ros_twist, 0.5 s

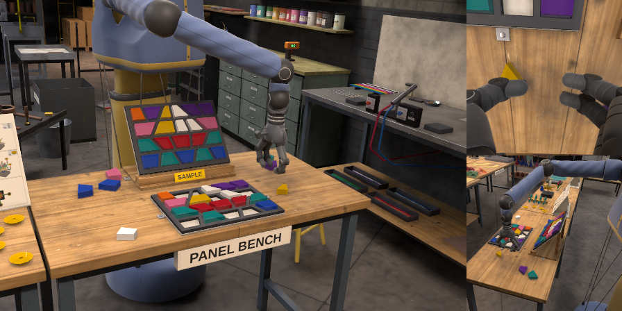R 847 -70 68, -1 0 -100, -97 25 1, 46, tips 0 -35 159, 15 34 160, -15 34 161. Base. Camera 1917 -1291 693, -68 65 -34, 68 74 6

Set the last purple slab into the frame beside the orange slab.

twist: {linear: {x: -0.186, y: 0.214, z: -0.018}, angular: {x: 0.00, y: 0.00, z: -0.02}}
gripper: {position: 0.046}
thumb: {thumb_x: 0.000, thumb_y: 0.000, thumb_z: 0.000}
index: {index_x: 0.000, index_y: 0.000, index_z: 0.000}
middle: {middle_x: 0.000, middle_y: 0.000, middle_z: 0.000}
cmd_vel: {linear: {x: 0.000, y: 0.000}, angular: {z: 0.000}}
